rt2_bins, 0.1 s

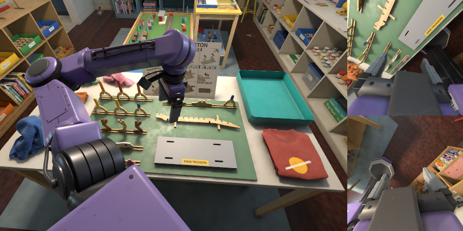R 416 -568 379, 0 0 -100, 0 -100 0, 94. L 344 347 263, -11 7 -99, -36 -93 -2, 94. Base. Head 47 50. Camera 102 57 676, 43 47 -77, 74 -68 0

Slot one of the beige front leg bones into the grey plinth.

0 128 128 128 128 128 128 0 120 143 121 128 132 119 109 128 128 128 128 128
